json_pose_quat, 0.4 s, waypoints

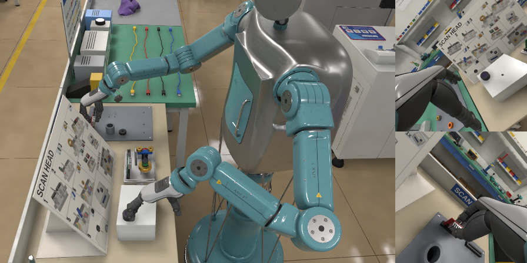R 600 -246 864, 0 0 -100, 100 -7 0, 10, tips 15 34 125, 21 59 126, 4 59 126. L 414 317 987, 1 0 -100, -100 6 -1, 96, tips 15 12 123, 21 -106 124, 4 -107 125. Base. Camera 479 917 1775, -19 -74 -64, -98 17 9
{"right": {"position": [0.600, -0.246, 0.864], "rotation": [0.000, 0.730, 0.683, 0.001], "gripper": 0.010, "thumb": [0.015, 0.034, 0.125], "index": [0.021, 0.059, 0.126], "middle": [0.004, 0.059, 0.126]}, "left": {"position": [0.414, 0.317, 0.987], "rotation": [0.003, -0.686, 0.728, -0.002], "gripper": 0.096, "thumb": [0.015, 0.012, 0.123], "index": [0.021, -0.106, 0.124], "middle": [0.004, -0.107, 0.125]}, "base": [0.000, 0.000, 0.000]}

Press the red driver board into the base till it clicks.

{"right": {"position": [0.600, -0.247, 0.864], "gripper": 0.000, "thumb": [0.023, 0.085, 0.090], "index": [0.019, 0.022, 0.104], "middle": [0.005, 0.041, 0.116]}}
